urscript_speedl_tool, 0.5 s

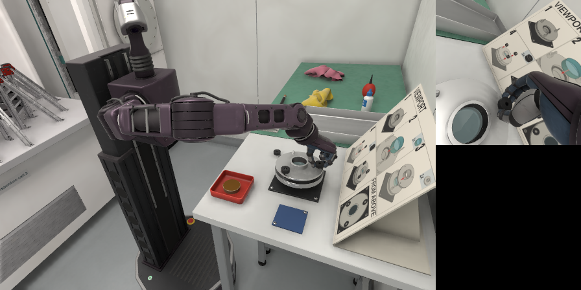R 247 487 605, 0 100 -1, 99 0 12, 18, tips 13 25 104, 20 56 105, 5 56 105, -9 35 47, -18 35 43. Base. Camera 1432, -6 54 84, 99 10 0

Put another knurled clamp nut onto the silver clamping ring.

speedl(in_tool([0.000, 0.000, 0.000, 0.01, 0.01, 0.81]), a=5)
rq_move(240)
set_thumb([-0.004, -0.033, 0.009])
set_index([0.002, 0.018, 0.004])
set_middle([-0.001, 0.017, 0.007])
set_ring([0.000, 0.000, 0.000])
set_little([0.000, 0.000, 0.000])
set_base([0.000, 0.000, 0.000])
